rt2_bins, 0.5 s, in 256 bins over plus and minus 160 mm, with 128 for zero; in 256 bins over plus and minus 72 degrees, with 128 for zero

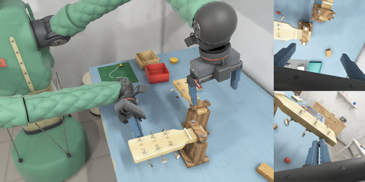R 799 362 106, 98 -15 -14, 1 -65 76, 6. L 884 556 273, 3 20 -98, 15 97 20, 110. Camera 1218 174 675, -70 32 -64, 44 90 -3

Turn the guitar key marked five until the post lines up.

0 128 127 128 233 122 108 239 128 128 128 128 128 128 0
